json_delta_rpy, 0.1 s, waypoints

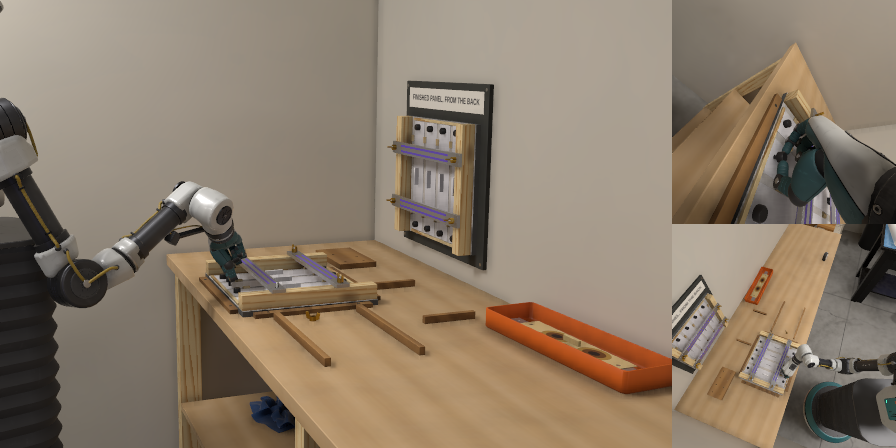R 523 -220 23, 34 -15 -93, 40 91 0, 3, tips 17 33 106, 19 58 108, 7 45 63, -10 43 56, -22 42 51. Base. Camera -531 -1853 509, 63 76 -18, 77 -64 1

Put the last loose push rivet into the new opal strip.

{"arm": {"position": {"x": 0.2, "y": 0.6, "z": -5.6}, "rotation": {"roll": -0.1, "pitch": 0.0, "yaw": -0.5}, "grip": 0.00, "thumb": {"thumb_x": -0.1, "thumb_y": 4.0, "thumb_z": -2.2}, "index": {"index_x": 1.5, "index_y": -8.9, "index_z": -5.0}, "middle": {"middle_x": 0.0, "middle_y": 0.0, "middle_z": -0.1}, "ring": {"ring_x": -0.2, "ring_y": 0.3, "ring_z": -0.1}, "little": {"little_x": 1.1, "little_y": -1.8, "little_z": 1.4}}, "base": {"forward": 0.5, "left": -0.2, "turn_left": 0.0}}
